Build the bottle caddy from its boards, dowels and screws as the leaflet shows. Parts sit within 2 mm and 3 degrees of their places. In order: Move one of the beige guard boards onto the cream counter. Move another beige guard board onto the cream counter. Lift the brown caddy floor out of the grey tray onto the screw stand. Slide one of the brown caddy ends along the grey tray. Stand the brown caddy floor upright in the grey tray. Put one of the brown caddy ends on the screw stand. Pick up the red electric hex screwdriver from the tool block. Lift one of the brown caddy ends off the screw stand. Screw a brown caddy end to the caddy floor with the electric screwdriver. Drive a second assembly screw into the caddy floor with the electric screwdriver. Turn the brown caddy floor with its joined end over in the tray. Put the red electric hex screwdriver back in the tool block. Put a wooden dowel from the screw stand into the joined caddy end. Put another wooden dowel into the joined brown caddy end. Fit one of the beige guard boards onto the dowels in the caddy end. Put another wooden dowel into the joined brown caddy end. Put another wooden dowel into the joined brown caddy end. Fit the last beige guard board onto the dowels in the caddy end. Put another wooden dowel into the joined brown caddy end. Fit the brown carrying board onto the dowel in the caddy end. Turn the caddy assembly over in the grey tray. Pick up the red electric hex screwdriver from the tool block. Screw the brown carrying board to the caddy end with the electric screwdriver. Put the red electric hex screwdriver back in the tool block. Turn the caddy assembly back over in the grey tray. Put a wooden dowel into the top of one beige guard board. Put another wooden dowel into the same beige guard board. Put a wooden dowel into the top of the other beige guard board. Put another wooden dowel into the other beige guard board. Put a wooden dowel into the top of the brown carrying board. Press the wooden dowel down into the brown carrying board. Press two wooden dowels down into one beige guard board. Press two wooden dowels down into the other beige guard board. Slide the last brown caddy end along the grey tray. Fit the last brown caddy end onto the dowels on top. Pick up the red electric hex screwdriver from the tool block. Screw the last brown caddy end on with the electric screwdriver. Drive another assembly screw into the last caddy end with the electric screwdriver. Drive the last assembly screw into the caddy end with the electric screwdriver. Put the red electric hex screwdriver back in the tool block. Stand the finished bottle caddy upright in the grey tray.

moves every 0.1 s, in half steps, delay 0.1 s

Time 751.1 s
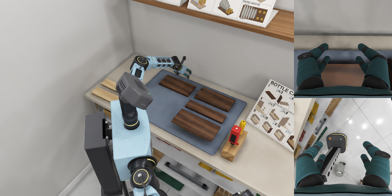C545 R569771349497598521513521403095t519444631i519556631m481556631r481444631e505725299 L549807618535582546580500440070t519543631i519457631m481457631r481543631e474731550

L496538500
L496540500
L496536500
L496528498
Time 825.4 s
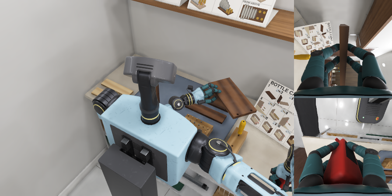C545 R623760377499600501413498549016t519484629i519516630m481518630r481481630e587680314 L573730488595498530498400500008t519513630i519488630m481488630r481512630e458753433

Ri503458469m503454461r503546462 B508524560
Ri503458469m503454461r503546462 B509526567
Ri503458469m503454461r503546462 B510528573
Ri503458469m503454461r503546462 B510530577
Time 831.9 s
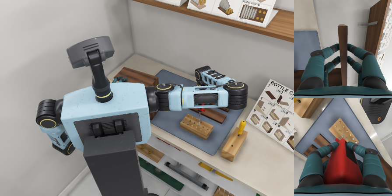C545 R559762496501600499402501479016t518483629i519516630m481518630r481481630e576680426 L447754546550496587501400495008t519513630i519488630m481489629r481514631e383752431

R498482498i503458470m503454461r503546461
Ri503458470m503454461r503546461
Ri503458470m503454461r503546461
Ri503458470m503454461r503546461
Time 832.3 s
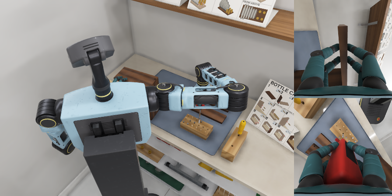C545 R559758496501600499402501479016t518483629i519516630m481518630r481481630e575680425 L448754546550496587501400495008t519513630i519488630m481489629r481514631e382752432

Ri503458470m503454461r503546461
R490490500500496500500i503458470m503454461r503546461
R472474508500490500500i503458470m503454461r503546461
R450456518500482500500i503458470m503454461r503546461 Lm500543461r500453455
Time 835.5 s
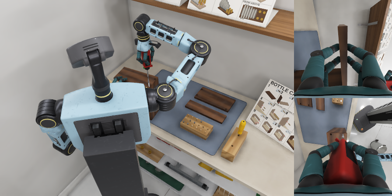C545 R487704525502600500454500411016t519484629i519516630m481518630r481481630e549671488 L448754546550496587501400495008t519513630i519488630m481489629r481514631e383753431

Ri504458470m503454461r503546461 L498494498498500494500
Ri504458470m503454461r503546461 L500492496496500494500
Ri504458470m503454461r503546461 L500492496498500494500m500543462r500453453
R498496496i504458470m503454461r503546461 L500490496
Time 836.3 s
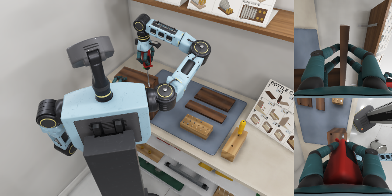C545 R487704526502600500454500411016t519484629i519516630m481518630r481481630e549671488 L448753546550496587496400498008t518513630i519488630m481488630r481513630e385753430

Ri504458470m503454461r503546461 L498500496504500504500
Ri504458470m503454461r503546461 L498500496504500506500
Ri504458470m503454461r503546461 L498500496504500506500
Ri504458470m503454461r503546461 L498502496504500508500
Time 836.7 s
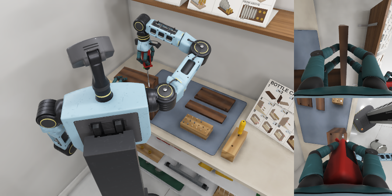C545 R487704526502600500454500411016t519484629i519516630m481518630r481481630e549671488 L448754546549496587499400496008t518513630i519488630m481488630r481513630e385753430

Ri504458470m503454461r503546461
Ri504458470m503454461r503546461
Ri504458470m503454461r503546461 Lt500471483m500542464r500454455
Ri504458470m503454461r503546461
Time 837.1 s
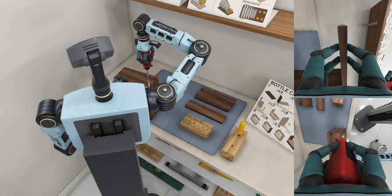C545 R487704526502600500454500411016t519484629i519516630m481518630r481481630e549671488 L448754546550497587501400496008t519512630i519488630m481489629r481514630e385753430

Ri504458470m503454461r503546461
Ri504458470m503454461r503546461
Ri504458470m503454461r503546461
Ri504458470m503454461r503546461
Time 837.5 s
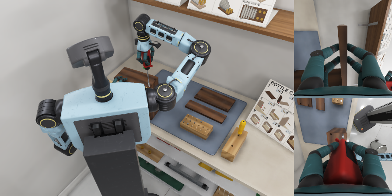C545 R487704526502600500454500411016t519484629i519516630m481518630r481481630e549671488 L448754546550497587500400496008t519512630i519488630m481489629r481514630e385753430

Ri504458470m503454461r503546461 L500496498502500500500
Ri504458470m503454461r503546461 L500496498500500496500
Ri504458470m503454461r503546461 L500494498498500494500
Ri504458470m503454461r503546461 L498492496496500494500
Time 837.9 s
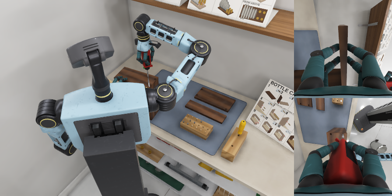C545 R487704526502600500454500411016t519484629i519516630m481518630r481481630e549671488 L448754546549496587499400496008t519513630i519488630m481489630r481513630e385753431

Ri504458470m503454461r503546461 L498490496
Ri504458470m503454461r503546460 L498490496500498496500
Ri504458470m503454461r503546460 L498494496
Ri504458470m503454461r503546460 L498498496502498498500
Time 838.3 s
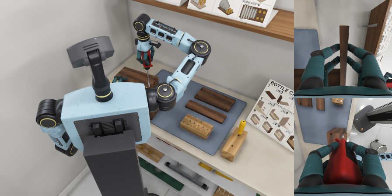C545 R487704526502600500454500411016t519484629i519516630m481518630r481481630e549671488 L448753546549497587497400498008t519513630i519488630m481488630r481513630e386753429

Ri504458470m503454461r503546460 L498502496502498502500
Ri504458470m503454461r503546460 L498502496502498504500
Rt498528485i504458470m503454461r503546460 L498500496504500504500
Ri504458470m503454461r503546460 L498500496504500506500
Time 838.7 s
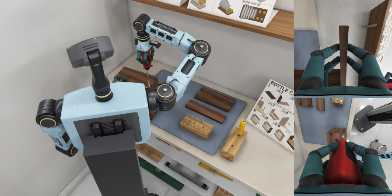C545 R487704526502600500454500411016t519484629i519516630m481518630r481481630e549671488 L448754546548497588498400497008t519513630i519488630m481488630r481513630e387753429

Ri504458470m503454461r503546460 L498500498504500506500
Ri504458470m503454461r503546460 L498502498504500506500
Ri504458470m503454461r503546460
Ri504458470m503454461r503546460 Li500544461m500542466r500454457
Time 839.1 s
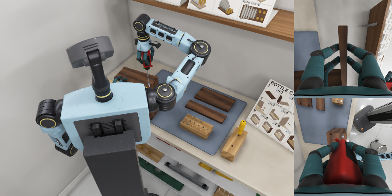C545 R487704525502600500454501411016t519484629i519516630m481518630r481481630e549671488 L448754546548496587500400495008t519512630i519488630m481489629r481514630e386753430

Ri504458470m503454461r503546460
Ri504458470m503454461r503546460
Ri504458470m503454461r503546460
Ri504458470m503454461r503546460
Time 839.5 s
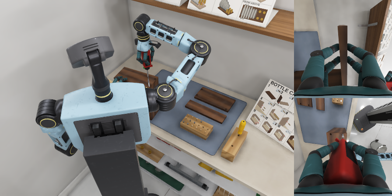C545 R487704526502600500454500411016t519484629i519516630m481518630r481481630e549671488 L448754546548496587500400496008t519512630i519488630m481489629r481514630e386753430

Ri504459470m503454461r503546460
Ri504459470m503454461r503546460
Ri504458470m503454461r503546460
Ri504458470m503454461r503546460
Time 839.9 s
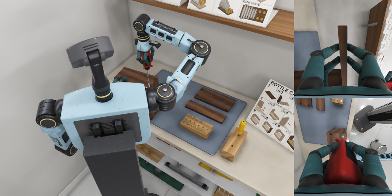C545 R487704526502600500454500411016t519484629i519516630m481518630r481481630e549671488 L448754546548496587500400496008t519512630i519488630m481489629r481514630e386753430

Ri504459470m503454461r503546460
Ri504459470m503454461r503546460
Ri504459470m503454461r503546460
Ri504459470m503454461r503546460
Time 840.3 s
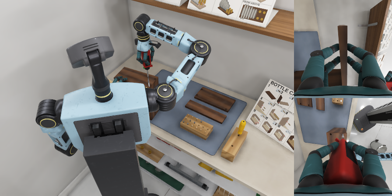C545 R487704526502600500454500411016t519484629i519516630m481518630r481481630e549671488 L448754546548496587500400496008t519512630i519488630m481489629r481514630e386753430

Ri504459470m503454461r503546460
Ri504459471m503454461r503546461
R500492498i504459471m503454461r503546461
R500488498500500502500i504459470m503454461r503546460
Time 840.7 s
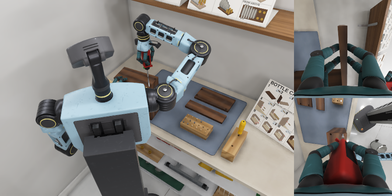C545 R487704526502600500454500411016t519484629i519516630m481518630r481481630e549671488 L448754546548496587500400496008t519512630i519488630m481489629r481514630e386753430

R500486500i504459470m503454461r503546460
Ri504459471m503454461r503546461
R500498498i504459471m503454461r503546461
R500506498i504459471m503454461r503546461 Lm500541467
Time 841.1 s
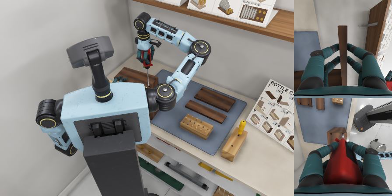C545 R488703526501600499454500411016t519484629i519516630m481518630r481481630e549671488 L448754546548496587500400496008t519512630i519488630m481489629r481514630e386753430

R500510498i504459470m503454461r503546460
R500512498i504459471m503454461r503546461
R500512498i504459471m503454461r503546461
R498512498i504459471m503454461r503546461
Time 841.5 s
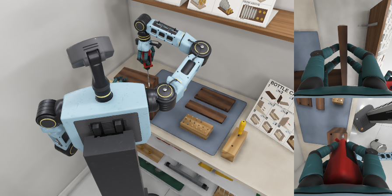C545 R488705526501600500454500411016t519484629i519516630m481518630r481481630e549672488 L448754546548496587500400496008t519512630i519488630m481489629r481514630e386753430

R498508496i504459471m503454461r503546461
R498504496i504459471m503454461r503546461
Ri504459471m503454461r503546461
R500500498i504459471m503454461r503546461
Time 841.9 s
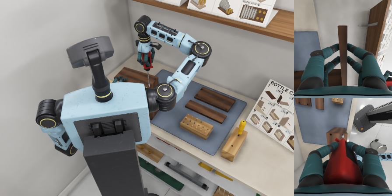C545 R488707526501600499454500411016t519484629i519516630m481518630r481481630e550673488 L448754546548496587500400496008t519512630i519488630m481489629r481514630e386753430

R500500498i504459471m503454461r503546460
R498502496i504459471m503454461r503546460
R498502496i504459471m503454461r503546460
Ri504459471m503454461r503546460
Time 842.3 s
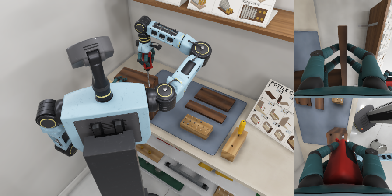C545 R488707526501600499454500411016t519484629i519516630m481518630r481482630e550673488 L448754546548496587500400496008t519512630i519488630m481489629r481514630e386753430

R498502498i504459471m503454461r503546461
Ri504459471m503454461r503546461
Ri504459471m503454461r503546461 L500498498
Ri504459471m503454461r503546460
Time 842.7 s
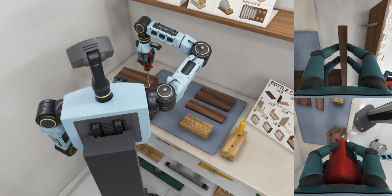C545 R488708526501600500454500411016t519484629i519516630m481518630r481482630e550673488 L448754546548496587500400495008t519512630i519488630m481489629r481514630e386753430

Ri504459471m503454461r503546460
Ri504459471m503454461r503546460
Ri504459471m503454461r503546460
Ri504459471m503454461r503546460
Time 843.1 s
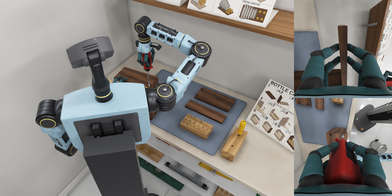C545 R488708526501600500454500411016t518484629i519516630m481518630r481482630e550673488 L448754546548496587500400495008t519512630i519488630m481489629r481514630e386753430

Ri504459471m503454461r503546461
Ri504459471m503454461r503546460
Ri504459471m503454461r503546460
Ri504459471m503454461r503546460
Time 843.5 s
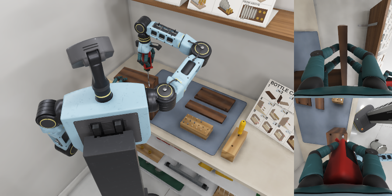C545 R488708526501600500454500411016t518484629i519516630m481518630r481482630e550673488 L448754546548496587500400495008t519512630i519488630m481489629r481514630e386753430

R500496498i504459471m503454461r503546461
R500492498i504459471m503454461r503546461 Li500544460m500541468
R500486498i504459471m503454461r503546460
R498480496i504459471m503454461r503546460
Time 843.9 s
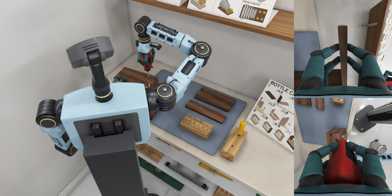C545 R488708526501600499454500411016t518484629i519516630m481518630r481482630e550673488 L448754546548496587500400496008t519512630i519488630m481489629r481514630e386753430

R498472494i504459471m503454461r503546460
R496472494i504459471m503454461r503546460
Ri504459471m503454461r503546460
Ri504459471m503454461r503546460
